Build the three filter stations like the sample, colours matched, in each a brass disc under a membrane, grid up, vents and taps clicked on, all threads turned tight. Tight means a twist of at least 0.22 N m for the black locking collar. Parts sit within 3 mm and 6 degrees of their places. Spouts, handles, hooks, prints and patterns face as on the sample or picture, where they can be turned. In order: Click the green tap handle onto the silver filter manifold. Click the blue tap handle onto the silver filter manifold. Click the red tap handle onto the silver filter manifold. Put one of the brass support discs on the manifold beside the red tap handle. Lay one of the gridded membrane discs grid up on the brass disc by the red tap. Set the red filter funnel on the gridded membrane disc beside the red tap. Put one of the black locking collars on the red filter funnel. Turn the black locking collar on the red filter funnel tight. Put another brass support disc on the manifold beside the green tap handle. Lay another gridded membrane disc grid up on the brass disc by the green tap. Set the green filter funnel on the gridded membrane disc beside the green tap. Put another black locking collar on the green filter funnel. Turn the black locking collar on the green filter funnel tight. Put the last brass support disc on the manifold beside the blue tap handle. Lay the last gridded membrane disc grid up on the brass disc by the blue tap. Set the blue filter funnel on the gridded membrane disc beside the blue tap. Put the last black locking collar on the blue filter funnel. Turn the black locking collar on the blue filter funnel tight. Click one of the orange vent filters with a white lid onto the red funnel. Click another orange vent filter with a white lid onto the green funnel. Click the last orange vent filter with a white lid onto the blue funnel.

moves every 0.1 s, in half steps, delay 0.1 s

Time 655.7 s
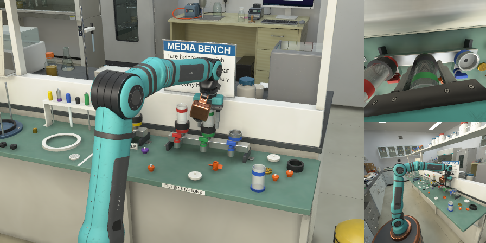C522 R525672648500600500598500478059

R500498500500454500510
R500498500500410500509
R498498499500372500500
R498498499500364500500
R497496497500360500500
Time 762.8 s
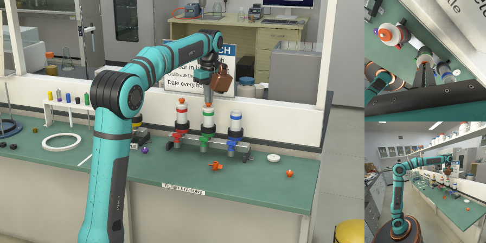C522 R525646648500600500584500555005

hold
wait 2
R498474499
R500446497
R512426489500502500500
R529430475500504500500
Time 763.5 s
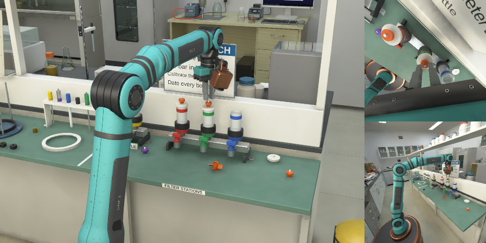C522 R525641648500600500584500555017

R561462453500506500500
R588496433500508500500
R610530417500510500500
R616548413500512500500
R616560413500512500500
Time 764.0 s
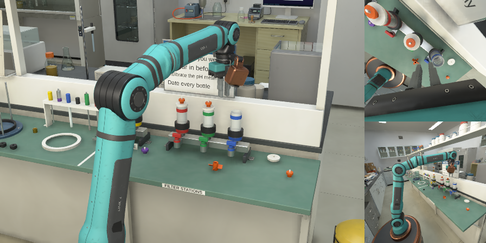C522 R541638637500600500586500550017

R614568413500510500500
R611574416498510499500
R610578417498510499500
R607582421500510497500
R606584419500510497500
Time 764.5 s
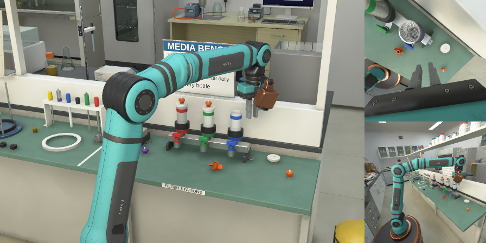C522 R565653619499600500590501543017

R604586421500508497500
R603588422498508499500
R599592427498508499500
R590592432498508499500
R567582446
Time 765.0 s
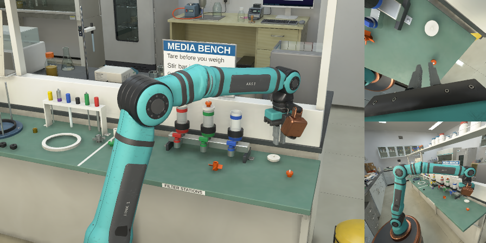C522 R588672604499600500593500538017

R544566464
R520538483
hold
hold
hold
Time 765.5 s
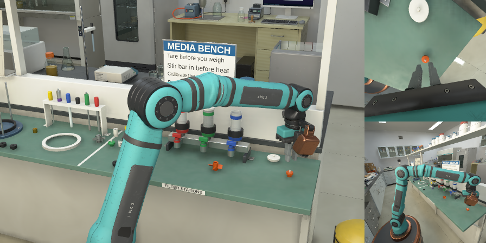C522 R595683598500600500593500536017

hold
R498498499
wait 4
R498520499
R498540499
R498552499
R498542499
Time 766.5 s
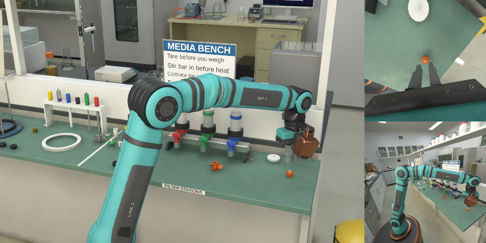C522 R595686598500600500593500536017

R496530499
R497520500
R497516500
R498512499
hold
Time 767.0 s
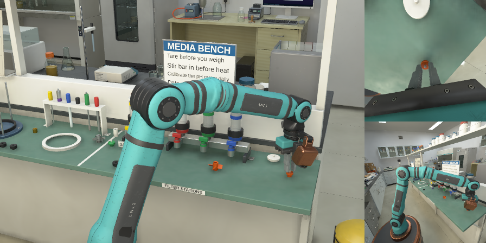C522 R595694598500600500593500536017

R498502499
hold
hold
R498498499500502500483
hold
hold
